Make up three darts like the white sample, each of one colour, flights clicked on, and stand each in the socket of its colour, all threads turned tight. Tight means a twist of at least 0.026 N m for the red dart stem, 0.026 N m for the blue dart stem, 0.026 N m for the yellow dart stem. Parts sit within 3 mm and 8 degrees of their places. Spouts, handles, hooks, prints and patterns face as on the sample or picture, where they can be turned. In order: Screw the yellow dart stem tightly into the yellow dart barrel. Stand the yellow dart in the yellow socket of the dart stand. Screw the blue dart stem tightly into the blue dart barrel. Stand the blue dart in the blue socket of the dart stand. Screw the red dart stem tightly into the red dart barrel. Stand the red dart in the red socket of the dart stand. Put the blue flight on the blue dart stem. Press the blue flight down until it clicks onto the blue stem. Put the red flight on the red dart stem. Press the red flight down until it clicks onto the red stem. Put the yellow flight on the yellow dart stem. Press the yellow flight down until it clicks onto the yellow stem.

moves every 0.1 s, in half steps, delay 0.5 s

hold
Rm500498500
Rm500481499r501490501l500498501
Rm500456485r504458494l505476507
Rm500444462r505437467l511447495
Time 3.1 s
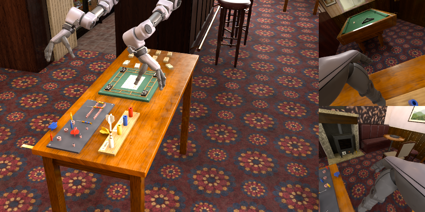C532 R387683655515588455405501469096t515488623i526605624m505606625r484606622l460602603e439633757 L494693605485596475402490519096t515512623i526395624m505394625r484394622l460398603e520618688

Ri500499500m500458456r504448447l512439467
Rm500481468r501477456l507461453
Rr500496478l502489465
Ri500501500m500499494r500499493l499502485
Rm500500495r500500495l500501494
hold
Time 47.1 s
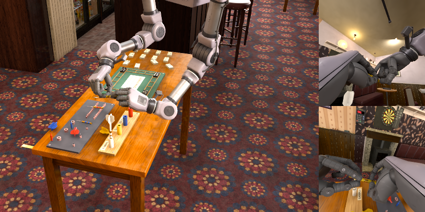C532 R449689568522588457434481427000t515537608i521554610m505545563r488543556l472540551e500654673 L460684566407521531534584543000t515462625i521448626m505445626r489460566l473462559e555654608

L498502494405532538500t500491496i500505498r500500497l500500498
L498502494405534538500t500490496m500507497l500499498
L499502496409532536500r500499497l500499498
L499500496407532537500l500499498
L499500496407532537500r500499498l500499498
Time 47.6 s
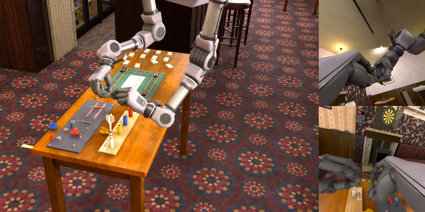C532 R449689568522588457434481427000t515537608i521554610m505545563r488543556l472540551e500654673 L460685566408520535522597504000t516460624i521448625m505446625r489460561l473462556e550655594

L498500494405532538500
L497498495407532537500
L499498498407530537500r500499499l500499499
L499498498408530539500
L499496498410530538500
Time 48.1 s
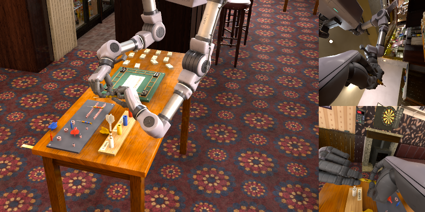C532 R449689568522588457434481427000t515537608i521554610m505545563r488543556l472540551e500654673 L460685565412521543481566427000t515460623i521449625m505446625r488459557l473461553e541650572

L497494499408530539500
L498496501408528539500
L499496503410528538500
L499496503409528536500
L499496503410528538500
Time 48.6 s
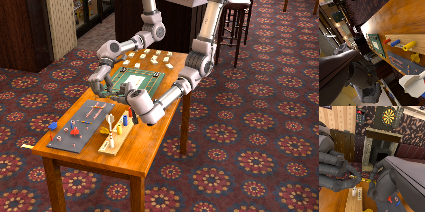C532 R449689568522588457434481427000t515537608i521554610m505545563r488543556l472540551e500654673 L459685564415529545450486415000t515460623i521449624m505446625r488458556l472460551e544651573

L499496503410528538500
L502498503407528540500t500491497i500503499
L501498504408526539500
L501500504408526539500
L501500504414526537500
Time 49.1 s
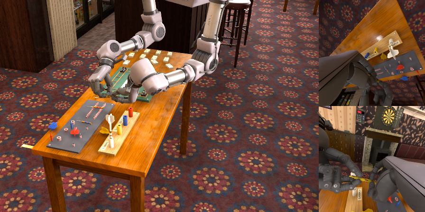C532 R449689568522588457434481427000t515537608i521554610m505545563r488543556l472540551e500654673 L459685564415536539455412484000t515460623i521449624m505446625r488457556l472460551e552655589

Rt503506497 L502500506432520531500
L501502502454512521500
L502504499481504510500
L500502500496500505500
Lt499494498i500502499m500506497
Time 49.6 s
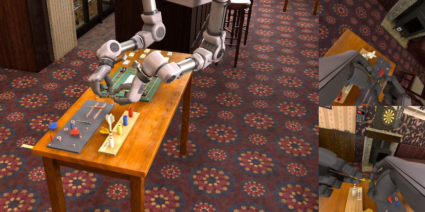C532 R449689568522588457434481427000t515537608i521554610m505545563r488543556l472540551e500654673 L459684564412535532494426567000t515460624i521448625m505446625r488457556l472460551e565653616

hold
L502500499t500497499i500501500m500503499
L503500498t500499500i500501500m500500501
L503500498t501500500i500499500m500499500
L504498499t500501500
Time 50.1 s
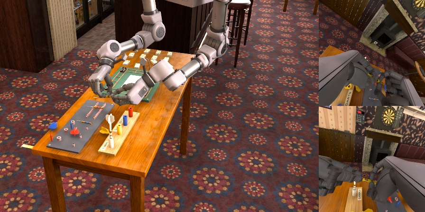C532 R449689568522588457434481427000t516537608i521554610m505545563r488543556l472540551e500654673 L459684565410532529512455588000t515460624i521448625m505446625r488457556l472460551e569650623

L506498498i500499500m500499499
Rt502508497i500493496 L508498497t500501500i500499500
Rt502509496i500492495 L507498496t500504500i501495500m500495499r500500501
Rt502508497 L505498497t500507500i501490499m500491499r500502505l500501504
Rt502507497i500493496 L502498499511496495500i501489500m500493500r500501505l501503505
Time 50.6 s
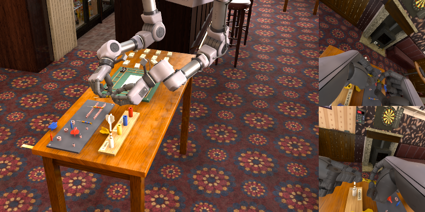C532 R449689568522588457434481427000t516536608i521554610m505545563r488543556l472540551e500654673 L460684565410532529512454588000t515462624i521447625m505445626r488457556l472460551e569650623

L500500500533490485500i501494500m500497500r500501505l501502506
L496500498559482473500r500501506l500501505
L497500495578476466500i500501500
L497500492589472461500l500500502
L498500494595470459500l500500501
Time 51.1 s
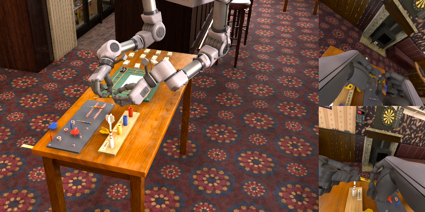C532 R449689568522588457434481427000t516537608i521554610m505545563r488543556l472540551e500654673 L461683564410532529512454588010t515465624i521442625m505440625r488458557l472460551e571650622

L497500495597470458500r500500501
L498502497595472459500
L498504497595474459500
L499504496595472459500
L499502498595472459500
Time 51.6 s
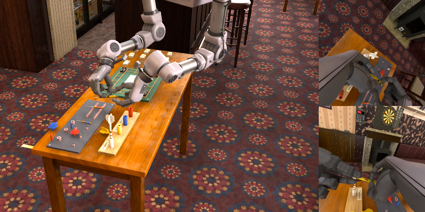C532 R449689568522588457434481427000t516537608i521554610m505545563r488543556l472540551e500654673 L461684564412536532483415549018t515469624i522436625m505437625r489460565l473462559e564654610

L500504500596472461500
L500504500595472462500
L501504502593470460500
L501504502593470460500
L501504504592470461500
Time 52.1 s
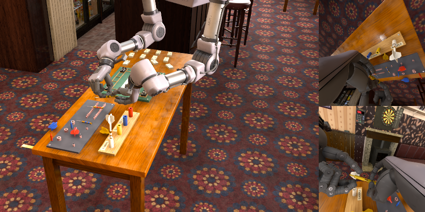C532 R449689568522588457434481427000t516537608i521554610m505545563r488543556l472540551e500654673 L460684563416536540448424461018t515469624i522436625m505437625r489460566l473462559e551654583

L501504504593468460500
L501504504592470461500
L502504506592470461500
L500502507592468461500
L500500507593468460500
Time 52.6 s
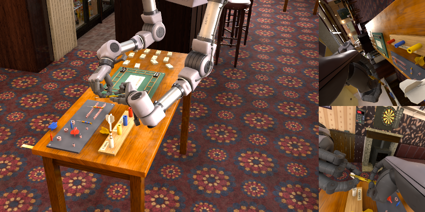C532 R449689568522588457434481427000t516537608i521554610m505545563r488543556l472540551e500654673 L460685564416528547453505412018t515469624i522436625m505437625r489460566l473462559e543650570

L500500507595468459500
L499498506592468461500
L499498506593468460500
L499496506587470464500
L499494503570474471500
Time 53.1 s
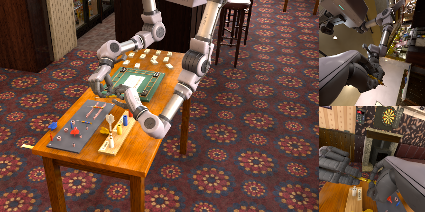C532 R449689568522588457434481427000t516537608i521554610m505545563r488543556l472540551e500654673 L460685564413521544488578438018t515469624i522436625m505437625r489460566l473462559e542651574

L500494500546482479500
L500496500521490491500
hold
hold
hold
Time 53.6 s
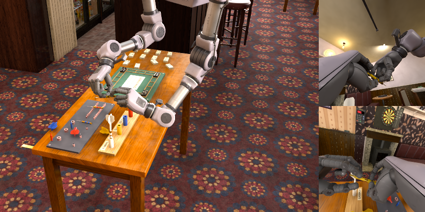C532 R449689568522588457434481427000t516537608i521554610m505545563r488543556l472540551e500654673 L460685566409520536531590529018t515469624i522436625m505437625r489460566l473462559e553655600

Rt501506497
Lm500501500
L501498497501504497500t500496500i500503500m500504500
L499498496501506497500m500504500
Li500503500m500504500
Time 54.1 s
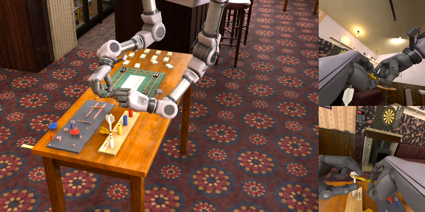C532 R449689568522588457434481427000t516537608i521554610m505545563r488543556l472540551e500654673 L460685566408520533535579550018t515469624i522436625m505437625r489460566l473462559e556654609

L498500501t500497500i500503500m500505500
Lt500497500i500503500
Lt500497500i500503500m500505500
Lt500497500i500504500m500505500
Lt500497500m500505500
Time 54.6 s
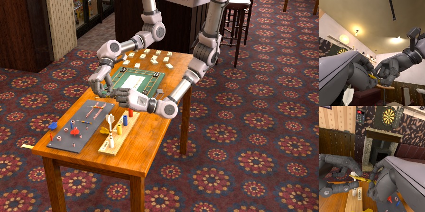C532 R449689568522588457434481427000t516537608i521554610m505545563r488543556l472540551e500654673 L460684565409522535538578549012t515466624i522439625m505440625r489460566l473462559e556654608

Lt500501500i500504500m500500499
L498500501496502501500i500504500m500499499
L499502498478508510500i500504500
L499504498454514521500t500498500i500499500m500502500
L499504496433522532500t500493498i500501499m500504499r500500498l500500499
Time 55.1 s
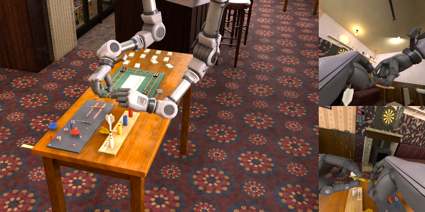C532 R449689568522588457434481427000t515537608i521554610m505545563r488543556l472540551e500654673 L460684565409521535538578549004t515463624i521443625m505446626r489460566l473462559e556654608

L499502498415528539500i500500499r500500497l500500497
L499502496411528539500t500494498i500502499
L499502496408530542500t500494498m500504498r500500497
L499502496408530542500t500493498i500503499m500505498r500500497l500500498
L499500496409530540500t500492498l500500498
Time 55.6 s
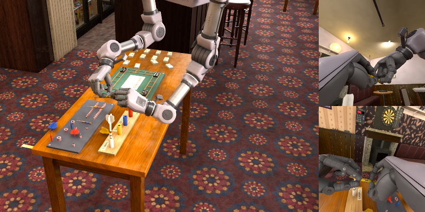C532 R449689568522588457434481427000t515537608i521554610m505545563r488543556l472540551e500654673 L460685566409521537531591526002t516463624i521447625m505446625r489460566l473462559e554655602

L501500497407530540500t500491497i500504499m500506497r500500497l500500498
L498500497407530540500l500499498
L498500497407530537500m500507497r500499497l500499498
L498498497407528537500i500504498l500499498
L499498498407528540500
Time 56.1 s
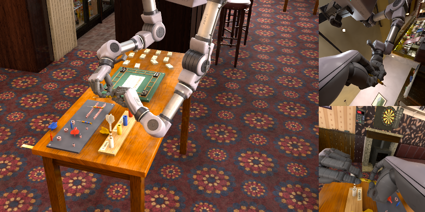C532 R449689568522588457434481427000t515537608i521554610m505545563r488543556l472540551e500654673 L460685565412520543492583445000t516461624i521447624m505447625r489460561l473462555e541651576

L499498498408528539500t500490497m500505498r500499498l500499498
L499496498407530537500
L499496498409528536500
L498496501408528539500
L499496503408530539500
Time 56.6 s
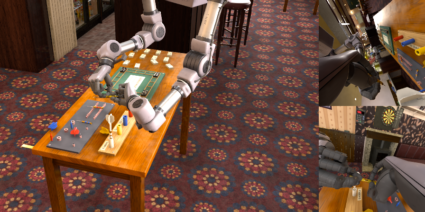C532 R449689568522588457434481427000t515537608i521554610m505545563r488543556l472540551e500654673 L459685564415527545454504411000t516460624i521448624m505447625r488459557l473461552e542650570

L499496503409528536500
L499496503407528537500
L501496504407528540500
L501498504407528540500
L501498504405528538500
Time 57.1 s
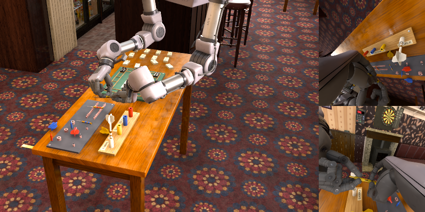C532 R449689568522588457434481427000t515536608i521554610m505545563r488543556l472540551e500654673 L459685564415534541450424460000t516460624i521447624m505447626r488458556l472460551e549654581

L501498504412526537500
L501500504422522534500
L502502503439516528500
L501502502467508515500
hold
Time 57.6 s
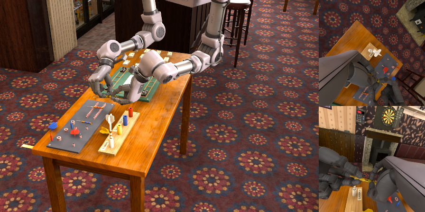C532 R449689568522588457434481427000t515536608i521554610m505545563r488543556l472540551e500654673 L459684564413536534478410538000t517459624i521447624m505448625r488458556l472460551e560655607

L499500498499498503500t498494497i500504499r500499500l500499500
hold
hold
L502500499t498495499i500504499m500502499
L503498498t499498500i500501500m500501500
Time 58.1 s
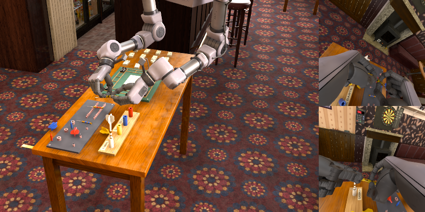C532 R449689568522588457434481427000t515536608i521553609m505545563r488543556l472540551e500654673 L459684565410533529509448585000t518459624i521446625m505449625r488458556l472460551e568651623

L506498498t500499500i500499500m500499500
L506498498t500500499
Rt502509495 L508498497t499501499i500499499m500499499
Rt502510495i500492495 L507498496m500499500
Rt501512494i499491494 L507498496t499503500i500497500m500496500
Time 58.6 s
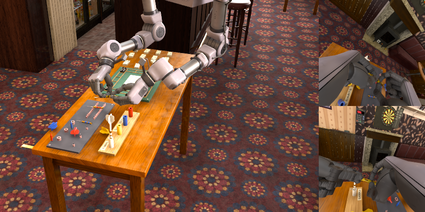C532 R449689568522588457434481427000t516536608i521553609m505545563r488543556l472540551e500654673 L459684565410532529508448585000t519459624i521446625m505449625r488457556l472460551e569651623

Rt502513493i499489493 L503498498503500498500t499508501i501493500m500490500r500501503l500501502
Rt502511494i499490494 L502498499522494490500t498509501i501493500m500487500r500501505l500501504
Rt502507497i500494497l500501500 L499498498542486480500t497506501i500496500m500492500r500501505l500501504
L497500495566480469500m500497500r500501506l500501505
L495502496580474462500m500501500r500501505l500501504
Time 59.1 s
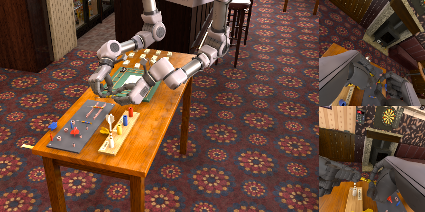C532 R449689568522588457434481427000t516536608i521553610m505545563r488543556l472540551e500654673 L461683564410532529509448585001t519461623i521443625m505447625r488457556l472460551e570651622

L497500495585472458500r500501504l500501504
L498500497590472458500l500501502
L497502495591474460500
L497502495589474461500l500501501
L498502497589474461500r500500501
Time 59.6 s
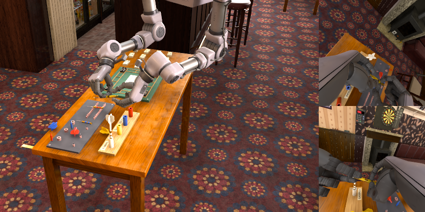C532 R449689568522588457434481427000t515537608i521553610m505545563r488543556l472541551e500654673 L461683564412536531489421560019t515470625i522436625m505436625r489459563l473461556e566653616

L499504498591472460500
L499504498591472460500
L500506500590472462500
L500506500590470462500
L501504502587470462500
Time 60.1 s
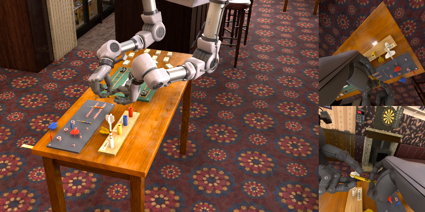C532 R449689568522588457434481427000t515537608i521554610m505545563r488543556l472541551e500654673 L460684563417539539451415480018t515470625i522436625m505437625r489460565l473463559e553655590

L499504503586472463500
L501506504587470462500
L501504504585470461500
L502504506585470461500
L499502506586470460500
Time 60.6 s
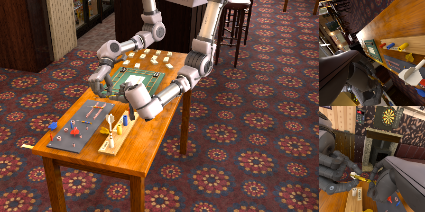C532 R449689568522588457434481427000t515537608i521554610m505545563r488543556l472541551e500654673 L460685563418532548445482419018t515470625i522436625m505437625r489460566l473463560e543651572

L500502507588468459500
L500502507586468460500
L502500506585470461500
L501498504572474467500
L499498503556480475500
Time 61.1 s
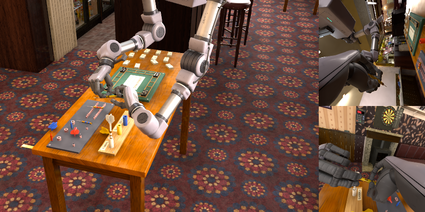C532 R449689568522588457434481427000t515537608i521554610m505545563r488543556l472541551e500654673 L460685564415524548477564427018t515470625i522436625m505437625r489460566l473463560e539649569

L499498503532488486500
L499498503509494496500
hold
L500500500
Lt500498500i500501500m500501500
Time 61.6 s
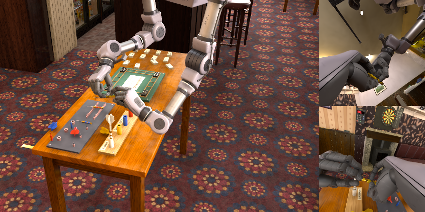C532 R449689568522588457434481427000t515537608i521554610m505545563r488543556l472541551e500654673 L460685565412521542518598491018t515470625i522436625m505437625r489460566l473463560e545653584

L502498499497500499500t500494500i500505500m500504500
L503496501498500497500
L501498502t500495500i500505500m500504500
L498500501t500495500i500505500m500504500
Lt500495500i500505500m500504500
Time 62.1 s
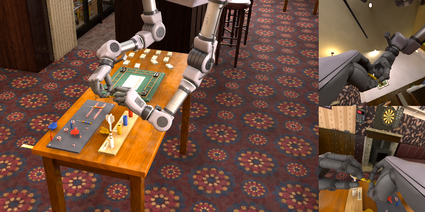C532 R449689568522588457434481427000t515537608i521554610m505545563r488543556l472541551e500654673 L460685565411520540522598500018t515470625i522436625m505437625r489460566l473463560e548654590

L498500501t500495500i500505500m500504500
Lt500498500i500504500m500500501
Lt500495498i500501499m500502499r500500499l500500499
Lt501491496i500502498m500504497r500500497l500500498
L500500500496500501500t501488496i500503498m500506497l500500497
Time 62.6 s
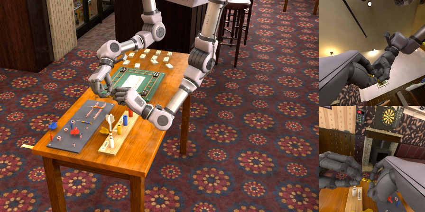C532 R449689568522588457434481427000t515537608i521554610m505545563r488543556l472541551e500654673 L460685565411522540523597499004t515462625i521443625m505442625r489460566l473463560e549655590

L499502498479506509500t501490496r500500497
L499502498463512520500m500506497r500500497l500500497
L498502497440518530500i500503499m500507497
L501504497425522535500t500492497r500500497l500500498
L501504497417526538500r500500497l500500498
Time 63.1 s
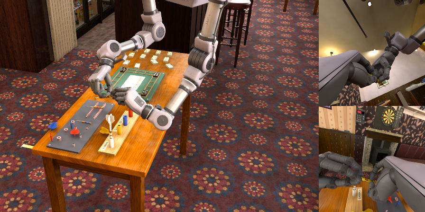C532 R449689568522588457434481427000t516537608i521554610m505545563r488543556l472541551e500654673 L460685566411522540523597499000t516459624i521447624m505443625r489460564l473463558e549655590

L501502497415526539500
L501502497417524538500t498492498m500505498r500499497l500499498
L502502499416524536500
L501500497415526534500
L498498497415526534500t497492497m500504498r500499499l500499499
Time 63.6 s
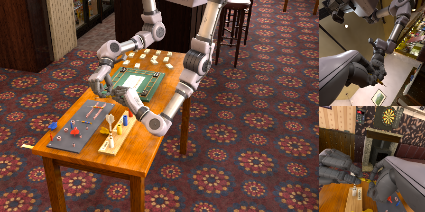C532 R449689568522588457434481427000t515537609i521553610m505545563r488543556l472541551e500654673 L460686565412521542497587450000t517457623i521448624m505444625r489460560l473463555e543652579

L498496497415526534500
L499498498415526532500t495494497r500499499l500499499
L499496498414526533500
L498496501418524532500
L500496500429522527500
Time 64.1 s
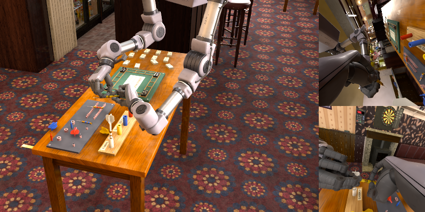C532 R449689568522588457434481427000t515536609i521553610m505545563r488543556l472541551e500654673 L460686565414525544460519410000t518456624i521447625m505445625r488459557l473462552e542650571

L500498500445516522500
L500498500469508511500t494493497l500499499
Rt503509495i500495498
hold
L500500500500500500500
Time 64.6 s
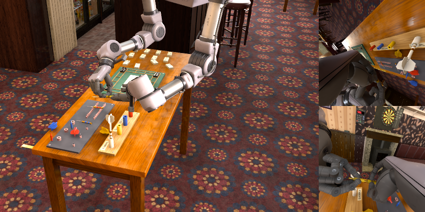C532 R449689568522588457434481427000t515536609i521553610m505545563r488543556l472541551e500654673 L459685564415532541448441438000t518456623i521446625m505446624r488457556l472461551e548653578

L500500500
Rt502510494i499494497 Lt495495498i500504499m500502499
Rt503511493i500492495 L502498499t498498500i500501500m500501500
L503498498t500501500i500500499m500499500
Rt503511493 L506500498i500500499
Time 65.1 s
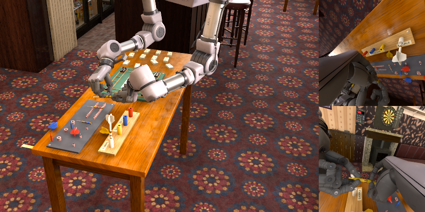C532 R449689568522588457434480427000t515536609i521553610m505545563r488543556l472541551e500654673 L459685564415534540450427454000t518457624i521446625m505446624r488457556l472460550e550654583

Rt503512493i499491495 L506500498t499502500i500499500m500498500
Rt503514492i499489493 L506498498t498502500i500498500
Rt503516490i499487491 L506498498t498504500i500496500m500495500
Rt504518489i499485490 L503500498t497509500i501493500m500491500r500501503l500501503
R498500501500498500500t504517490i499486491 L498502501501500502500t496511500m500490500r500502506l500501504
R499500498501492497500t503511494i499490494m500501499r500501499l500500499 L496504505504498509500t497507500i500497500m500495501r500503507l500501504
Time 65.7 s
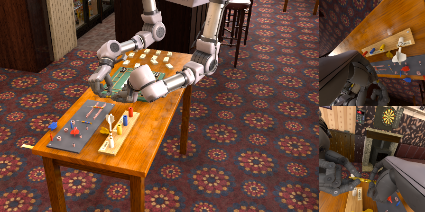C532 R449689568522587457434481427000t516537608i521553610m505545563r488543556l472541551e500654673 L460685564415534539450427454000t520457624i521445625m505446624r488457556l472460550e551654583

R501500497501484497500t503510495i499492495 L498508508508498519500m500500501r500501506l500501505
R499500496499474496500 L501508509511498524500m500503501r500500504l500501504
R500500493499464491500 L503504508513500527500r500500503l500501504
R497498492499458491500 L501504509516500528500m500501500
R499498491499458491500t503512493i499490493m500499501r500499501l500500501 L500504507518498527500t500500501
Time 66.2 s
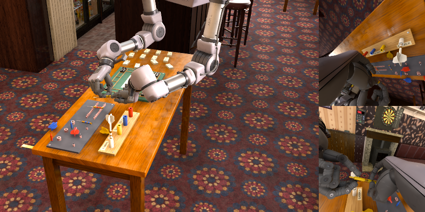C532 R449689568522588457435481427000t515538608i521553610m505545563r488543556l472541551e500654673 L460685564414533540450427454013t517465624i522438625m505437624r488459558l472461553e551654582

R499500491501458490500t503510495i499492495 L500506507521496529500
R499500491501460490500 L500504507523494531500
R501500490499460491500 L498504508523492535500
R502500492499458491500 L497506509521490539500
R502500492502458492500 L494508509519488540500
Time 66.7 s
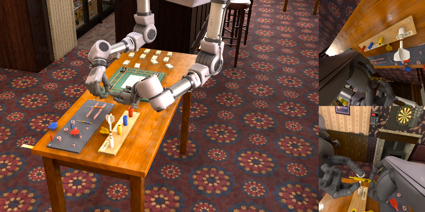C532 R450689567537586465455483412000t515538608i521553610m505546562r488544555l472541550e487655671 L460685566409510541467423445016t515469624i522438625m505438625r489460566l473462559e556655584

R501498490502458492500t503511494i499490494 L489506509517486544500
R501500490499460491500t504513493i499488493 L489506509514484546500
R501500490499460491500t504515491i499487491 L490506507509482547500
R500500493501468494500t505517490i499485490 L491504504504486536500
R500500493501480497500t505519489i499483488 L494502502501490523500
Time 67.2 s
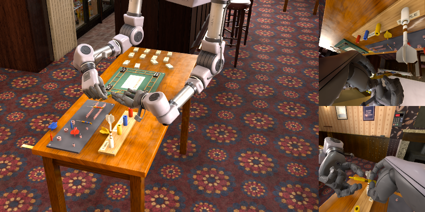C532 R451689565553582480486485402000t515538608i521553610m505545563r488543556l472541551e472654661 L460685568409478536490429430016t515469625i522438625m505438625r489460566l473462559e557655586

R503502498501490497500t505518489i499484488 L498500501499494513500
R503500501t504513492i499488492m500501499r500501499l500500499
Rt503509495i499491495
hold
hold
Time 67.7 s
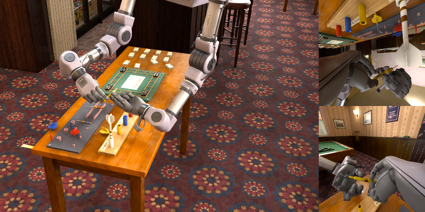C532 R451689564563578504525485404000t515538608i521553610m505545563r488543556l472541551e459648647 L457685569424437518529443423016t515469625i522438625m505438625r489460566l473462559e549654588

Rl500500501 L500498500502498496500
L501496502504496492500
L501496502504496492500
L501496502504496492500
L500496500
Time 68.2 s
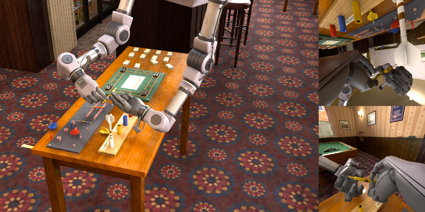C532 R451689564564577507529485405000t515538608i521553610m505546562r488544555l472541550e458647645 L457685569427433516534444424016t515469625i522438625m505438625r489460566l473462559e547654588

hold
hold
hold
hold
hold
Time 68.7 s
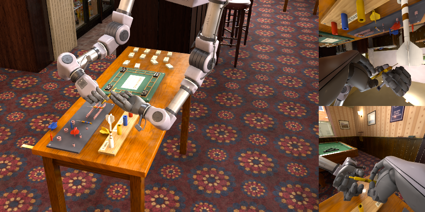C532 R452689564564577507529485405000t515538608i521553610m505546562r488544555l472541551e458647645 L457685569423437512533445424016t515469625i522438625m505438625r489460566l473462559e550655591

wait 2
Lt500495500i500502501m500503500
Lt500494500i500503501m500505500
Lt500494500i500504500m500505500
Lt500494500i499507500m500505500
Lt500499500i499506500m500505500
Lt500500499i499506500m500501500
Lt500493498i500503499m500502499
Lt501486496i500503498m500503498r500500499l500500499
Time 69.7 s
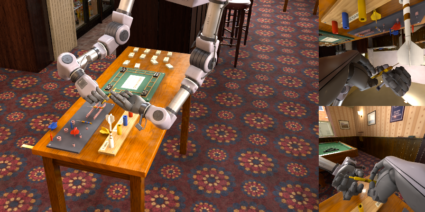C532 R452689564564577507529485405000t515538608i521553610m505546562r488544555l472541551e458647645 L457684569423437512533445423011t515465625i522439626m505440625r489460566l473462559e551655592

Lt501482495i500505497m500506497r500500497l500500497
Lt502483495i499507497m500507497
Lm500508496r500500497
L500500500r500500497l500500498
Ll500500498
